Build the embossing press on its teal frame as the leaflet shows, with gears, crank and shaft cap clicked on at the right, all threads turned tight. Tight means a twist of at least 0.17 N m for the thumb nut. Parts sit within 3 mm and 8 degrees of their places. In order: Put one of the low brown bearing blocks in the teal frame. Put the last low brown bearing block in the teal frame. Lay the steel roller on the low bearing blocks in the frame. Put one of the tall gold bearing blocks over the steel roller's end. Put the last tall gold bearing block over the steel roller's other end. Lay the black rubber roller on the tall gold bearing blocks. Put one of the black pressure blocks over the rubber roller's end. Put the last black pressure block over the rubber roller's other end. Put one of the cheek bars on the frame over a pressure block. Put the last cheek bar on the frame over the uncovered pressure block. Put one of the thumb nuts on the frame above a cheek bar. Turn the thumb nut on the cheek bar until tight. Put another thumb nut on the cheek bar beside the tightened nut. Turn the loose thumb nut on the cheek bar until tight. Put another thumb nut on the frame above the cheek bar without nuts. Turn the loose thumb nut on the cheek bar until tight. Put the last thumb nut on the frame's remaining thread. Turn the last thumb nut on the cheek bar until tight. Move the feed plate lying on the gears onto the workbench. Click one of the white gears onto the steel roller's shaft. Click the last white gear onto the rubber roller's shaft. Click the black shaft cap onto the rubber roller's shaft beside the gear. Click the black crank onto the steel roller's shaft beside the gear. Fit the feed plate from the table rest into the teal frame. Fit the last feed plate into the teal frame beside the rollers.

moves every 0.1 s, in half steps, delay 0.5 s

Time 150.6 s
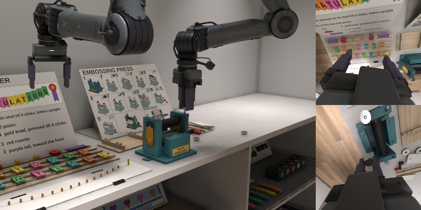C512 R520562546500600500428500569024e597494562 L415542531492599507588503548094e483500464

R448492494500406500500e454508477
R448492494500408500500e455506481
R451492493500412500500e455506489
R454496493500418502500e458504498
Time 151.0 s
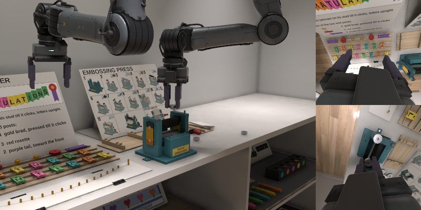C512 R510560545500600500401500515024e590497552 L415542531492599507588503548094e483500464

R468510496500438502500e466506520
R482522499500464500500e476506540
R492522498500484500500e489502539
R498516500
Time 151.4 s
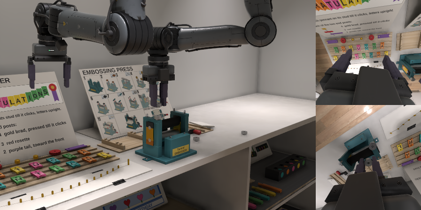C512 R497559543500600500421500439024e576499546 L415542531492599507588503548094e483500464

R500510500
hold
hold
R500500500
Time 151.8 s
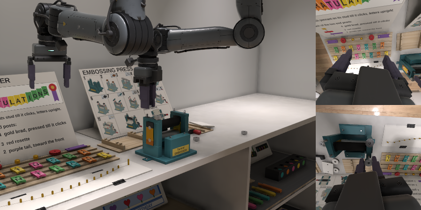C512 R491561542500600500449500414024e571500550 L415542531492599507588503548094e483500464

hold
hold
R500502500
R502506500
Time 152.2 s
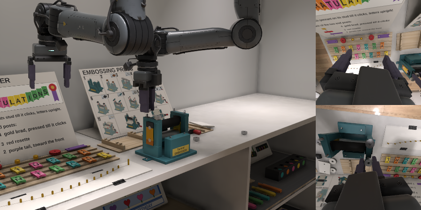C512 R491563542500600500451500413024e570500555 L415542531492599507588503548094e483500464

R502508500
R502510500
R500510500
R500508500
R500506500
hold
